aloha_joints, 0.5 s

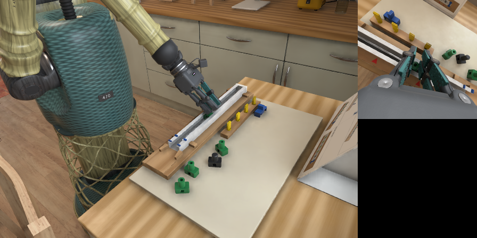R joints 156 -9 51 127 65 27 125, 540 232 96, 58 32 -75, 48 -88 0, 17. Torso joints 449. Base. Camera 1089 -270 587, -67 45 -59, 60 79 -8
[2.725, -0.159, 0.890, 2.219, 1.143, 0.463, 2.177, 0.15, 0.449, 0.000, 0.000, 0.000]

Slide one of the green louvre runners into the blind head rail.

[2.571, -0.193, 1.074, 2.087, 1.310, 0.676, 2.006, 0.06, 0.450, 0.000, 0.000, 0.000]
